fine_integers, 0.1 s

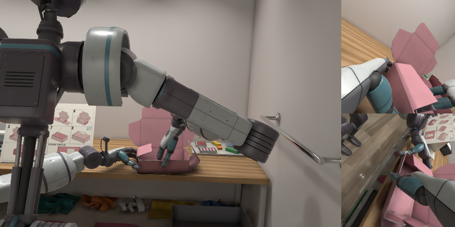R 546 -410 856, 23 -47 -85, 22 88 -42, 27, tips 88 108 107, 43 152 141, 8 160 150. L 582 -235 827, 6 -94 -34, -100 -6 0, 119, tips 21 44 131, 30 -157 132, 6 -149 142. Base. Camera -930 -379 1329, 98 1 -17, 2 -100 3
54573,-41037,85635,2365,27723,-6692,2712,8831,10837,10686,4268,15185,14092,759,15994,15008,58240,-23513,82722,15174,-14217,10624,11900,2088,4408,13071,3007,-15717,13202,577,-14862,14187,0,0,0

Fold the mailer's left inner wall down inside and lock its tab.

54114,-40862,84364,3073,28108,-7816,2730,8864,10821,10697,4257,15181,14098,1734,16093,14910,58221,-23958,82618,15251,-14168,10637,11900,2186,4069,13291,3025,-15653,13269,581,-14789,14212,-1,7,1
